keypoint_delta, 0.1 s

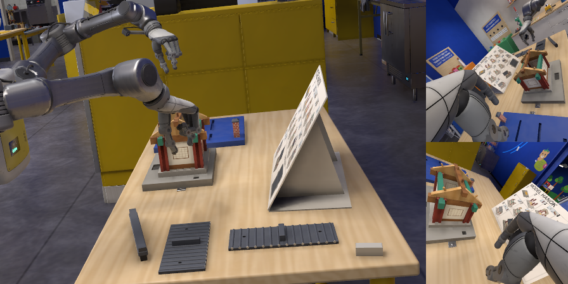R -118 394 1396, 2 99 12, 71 -10 70, 21, tips 14 24 134, 17 77 135, 7 46 80, -11 44 71. L -178 296 2016, 17 96 -22, -58 28 77, 28, tips 14 -20 134, 17 -81 135, 7 -47 80, -11 -43 71. Base. Camera 536, -3 27 96, 99 11 0

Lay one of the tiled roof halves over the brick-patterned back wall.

R504518452503499494488501496t500500500i500500500m500500500r500500500 L500500500500500500500500500t500500500m499500500r500500500 B500500500
